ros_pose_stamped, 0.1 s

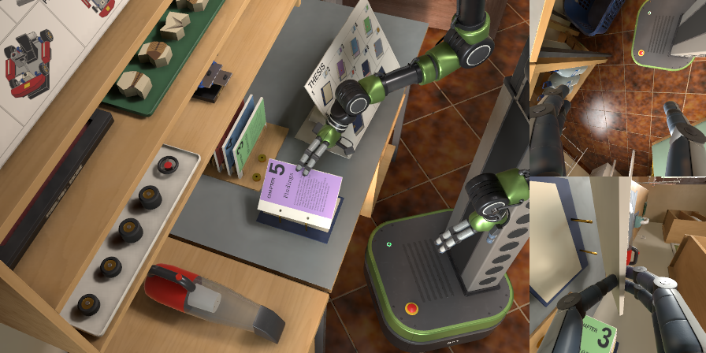R 494 -71 154, 75 59 -31, 10 36 93, 1, tips 0 -7 143, 12 11 147, -12 11 147. L 137 222 118, 28 1 -96, -96 -3 -28, 126, tips 0 75 145, 12 -74 147, -12 -74 147. Base. Camera 670 798 1485, -4 -55 -84, -98 19 -8
right_pose: {position: {x: 0.4936, y: -0.0710, z: 0.1541}, orientation: {x: 0.270, y: 0.764, z: 0.495, w: 0.315}}
right_gripper: {position: 0.0011}
right_thumb: {thumb_x: 0.0000, thumb_y: -0.0073, thumb_z: 0.1431}
right_index: {index_x: 0.0115, index_y: 0.0105, index_z: 0.1467}
right_middle: {middle_x: -0.0115, middle_y: 0.0113, middle_z: 0.1468}
left_pose: {position: {x: 0.1366, y: 0.2224, z: 0.1183}, orientation: {x: -0.711, y: 0.689, z: -0.097, w: 0.101}}
left_gripper: {position: 0.1261}
left_thumb: {thumb_x: 0.0000, thumb_y: 0.0752, thumb_z: 0.1454}
left_index: {index_x: 0.0115, index_y: -0.0741, index_z: 0.1465}
left_middle: {middle_x: -0.0115, middle_y: -0.0741, middle_z: 0.1465}
base: {forward: 0.0000, left: 0.0000, turn_left: 0.000}

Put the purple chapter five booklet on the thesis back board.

right_pose: {position: {x: 0.4945, y: -0.0706, z: 0.1507}, orientation: {x: 0.276, y: 0.760, z: 0.498, w: 0.315}}
right_gripper: {position: 0.0000}
right_thumb: {thumb_x: 0.0000, thumb_y: 0.0168, thumb_z: 0.1291}
right_index: {index_x: 0.0115, index_y: -0.0154, index_z: 0.1327}
right_middle: {middle_x: -0.0115, middle_y: -0.0142, middle_z: 0.1323}
left_pose: {position: {x: 0.1365, y: 0.2224, z: 0.1183}, orientation: {x: -0.711, y: 0.689, z: -0.097, w: 0.102}}
